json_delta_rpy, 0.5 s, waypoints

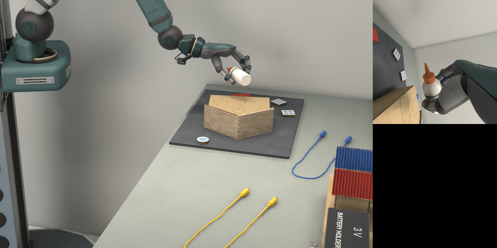R 665 -161 147, 50 -50 -71, 87 28 41, 30, tips 16 24 125, 21 68 125, 4 70 126. Base. Camera 265 -1900 762, 13 91 -40, 99 -13 1

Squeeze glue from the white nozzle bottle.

{"arm": {"position": {"x": 18.3, "y": -79.5, "z": 15.5}, "rotation": {"roll": -43.9, "pitch": 11.3, "yaw": 5.3}, "grip": 0.16, "thumb": {"thumb_x": -0.9, "thumb_y": 11.0, "thumb_z": -3.0}, "index": {"index_x": -0.3, "index_y": -6.4, "index_z": -1.6}, "middle": {"middle_x": 0.3, "middle_y": -4.0, "middle_z": -1.1}}}
